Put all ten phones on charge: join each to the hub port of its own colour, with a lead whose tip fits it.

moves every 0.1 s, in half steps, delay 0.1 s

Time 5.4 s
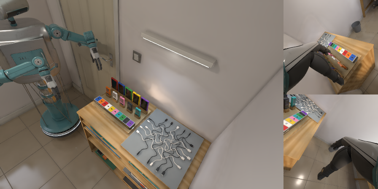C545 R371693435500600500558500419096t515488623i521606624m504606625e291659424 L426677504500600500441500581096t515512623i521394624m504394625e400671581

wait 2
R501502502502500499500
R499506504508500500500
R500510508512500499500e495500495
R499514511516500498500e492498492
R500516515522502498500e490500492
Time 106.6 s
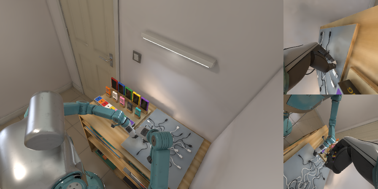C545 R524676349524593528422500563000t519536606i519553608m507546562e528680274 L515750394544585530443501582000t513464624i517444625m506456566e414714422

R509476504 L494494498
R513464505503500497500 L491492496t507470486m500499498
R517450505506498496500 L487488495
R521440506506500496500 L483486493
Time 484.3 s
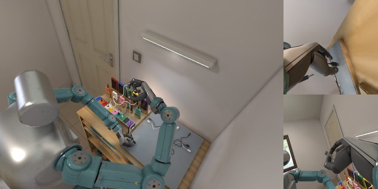C545 R497615374405527516502454589004t520533607i521558609m507545563e529667297 L508748378583556509489500599021t515478624i515429625m506456574e412683425

L510502499
L504502501
hold
hold
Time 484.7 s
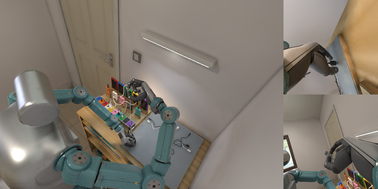C545 R497615373405527516502454589004t520533607i521558609m507545563e529667297 L511749379583556510489500599021t515478624i515429625m506456574e414683423

hold
hold
L508500496
L514500493
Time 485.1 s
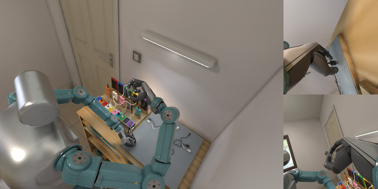C545 R497615373405527516502454589004t520533607i521558609m507545563e529667297 L511749379583556510489500599021t515478624i515429625m506456574e414683423

L512500493
hold
hold
hold
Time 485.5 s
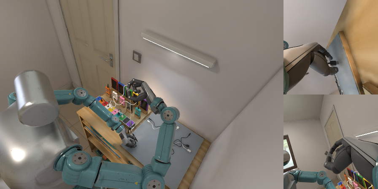C545 R497615373405527516502454589004t520533607i521558609m507545563e529667297 L513749378583556509489500599021t515478624i515429625m506456574e416683421

hold
Lt500496500i500504500
hold
Lt500496500i500504500
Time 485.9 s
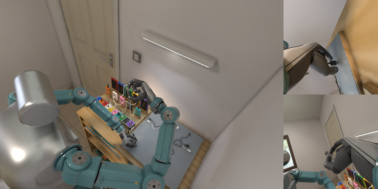C545 R497615373405527516502454589004t520533607i521558609m507545563e529667297 L513749378583556509489500599018t515476624i515430625m506456574e416683421

Lt500496500i500504500
Li500504500
Lt500497500i500505500
Lt500497500i500505500
Lt500497500i500505500
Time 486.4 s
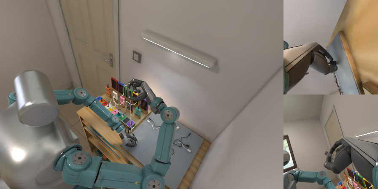C545 R497615373405527516502454589004t520533607i521558609m507545563e529667297 L513749378583556510489500599011t515472624i515436625m506456574e416683421

Lt500497500i501505500
Lt500497500i501505500
Li501503499
Lt501487496i502513495m500500498
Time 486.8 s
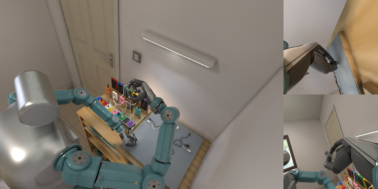C545 R497615373405527516502454589004t520533607i521558609m507545563e529667297 L513749378583556509489500599006t515469624i516440626m506456574e416683421

Lt502477491i504522490m500500497
Lt503473489i505525488m500500497
Lt503473489i505526488m500500497
Lm500500497
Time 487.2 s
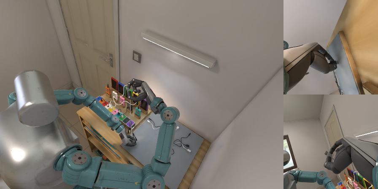C545 R497615373405527516502454589004t520533607i521558609m507545563e529667297 L513749378583556510489500599003t516467624i516442625m506456571e416683421

Lm500500497
Lm500500497
hold
Lm500500497
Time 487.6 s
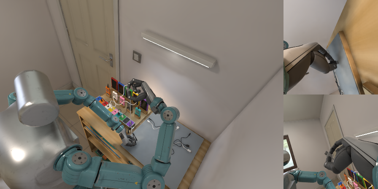C545 R497615373405527516502454589004t520533607i521558609m507545563e529667297 L513749378583556510489500599003t516467624i516442625m507456568e416683421

hold
Lm500500497
hold
hold
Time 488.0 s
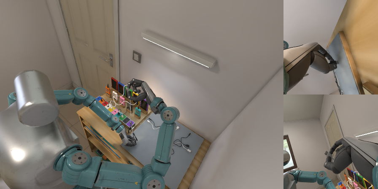C545 R497615373405527516502454589004t520533607i521558609m507545563e529667297 L513749378583556510489500599003t516467624i516442625m507456565e416683421

Lm500499498
R501496498
R504492498500502500500 L501498503
R511482495 L502498504499498502500
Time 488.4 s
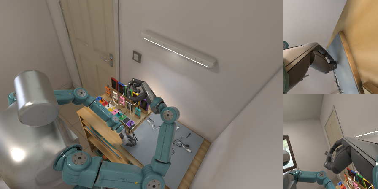C545 R497614373405527516503455589004t520533607i521558609m507545563e529667297 L513749378583556509489500599003t516467624i516442625m507455562e416683421

R517472492500504500500 L501498506499494502500
R524460490500506500500 L502496508501492503500
R532450488500510500500 L501496510499488504500
R541446486500512500500 L502494511499486504500
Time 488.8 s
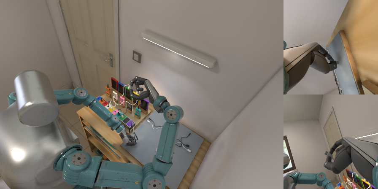C545 R500609372406527519505455589004t520533607i521558609m507545563e530664298 L513748379581557512485500599003t516467624i516442625m507455562e416682422

R546450485500512500500 L503494514499484504500
R553456485500512500500 L503496517499484504500
R561464485500514500500 L504498519497482505500
R565472486500516500500i500488492 L505498521497482505500
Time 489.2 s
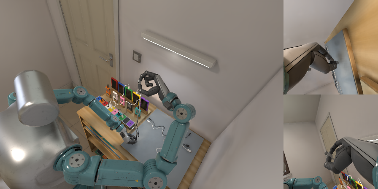C545 R510598369408527527513455588004t520533607i521558609m507545563e530656299 L514747383578560521474500597003t516467624i516442625m507455562e415682423

R571480485500516500500 L504496522498480506500
R573484484500516500500 L504498522498478506500
R573486484500516500500t500509496 L504498522497478505500
R572486486500516500500t500511495i503486491 L504498522497480505500
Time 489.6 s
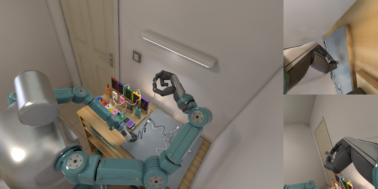C545 R525593366411527538523455586004t520532607i518558608m507545563e530651300 L515747388571563531460501592003t516467624i516442625m507455562e415682423

R571486488501516498500t499509496i502488492m500500499 L504500522498480506500
R564488487500516500500 L505500521498482506500e498510496
R553490490500514500500t500511495i503486491 L503500517497484505500e495514497
R539492492500510500500 L502500516498488503500e494512498
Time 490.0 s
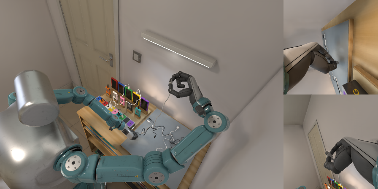C545 R540591364416526548533454583004t520533607i518558608m507545562e530644302 L515747392563567539447500585003t516467624i516442625m507455562e414683423

R527494496500506500500t499507497i502489493 L502498511499492502500e497510498
R517498497 Le497508498
hold
Rt499508496
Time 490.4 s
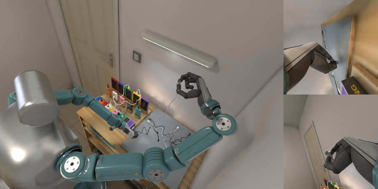C545 R547589363419526552537454581004t520532607i518558608m507545562e529639303 L516747395559568542442501581003t516467624i516442625m507455562e413685422

hold
hold
hold
hold
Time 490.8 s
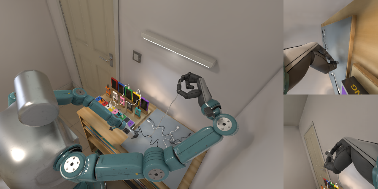C545 R547589363419526552537454581004t519532607i518558608m507545562e529639303 L516747395560568542442501581003t516467624i516442625m507455562e413685422

hold
hold
hold
hold
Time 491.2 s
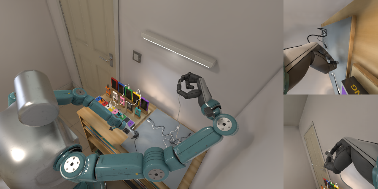C545 R547589363419526552537454581004t519532607i518558608m507545562e529639303 L516747395560568542442501581003t516467624i516442625m507455562e413685422

hold
hold
hold
hold
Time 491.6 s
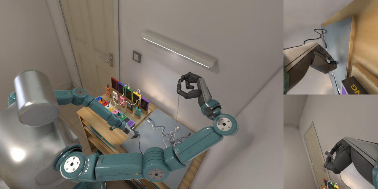C545 R547589363419526552537454581004t519532607i518558608m507545562e529639303 L516747395560568542442500581003t516467624i516442625m507455562e413685422

hold
hold
hold
hold
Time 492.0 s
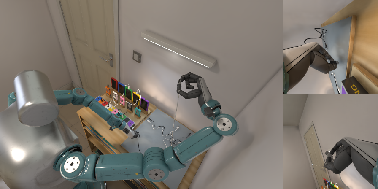C545 R547589363419526552537454581004t519532607i518558608m507545562e529639303 L516747395560568542442500581003t516467624i516442625m507455562e413685422

hold
Rt498508496m500500501
hold
hold
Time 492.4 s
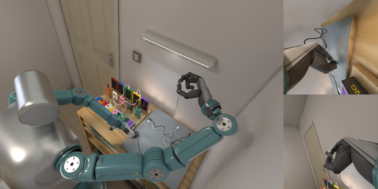C545 R547589363419526552537454581004t519532607i518558608m507545562e529639303 L516747395560568542442500581003t516467624i516442625m507455562e413685422

hold
hold
hold
hold
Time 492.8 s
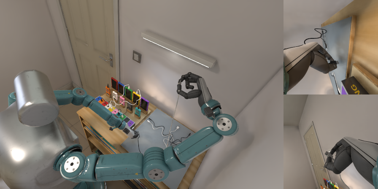C545 R547589363419526552537454581004t518533607i518558608m507545563e529639303 L516747395560568542442500581003t516467624i516442625m507455562e413685422

hold
hold
hold
hold
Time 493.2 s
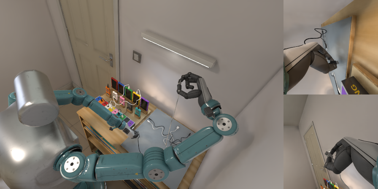C545 R547589363419526552537454581004t518533607i518558608m507545563e529639303 L516747395560568542442500581003t516467624i516442625m507455562e413685422

hold
hold
hold
hold
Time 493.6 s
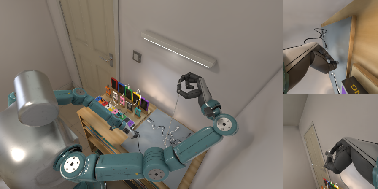C545 R547589363419526552537454581004t518533607i518558608m507545563e529639303 L516747395560568542442500581003t516467624i516442625m507455562e413685422

hold
hold
hold
hold
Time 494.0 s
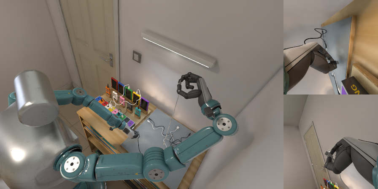C545 R547589363419526552537454581004t518533607i518558608m507545563e529639303 L516747395560568542442500581003t516467624i516442625m507455562e413685422

hold
hold
hold
hold
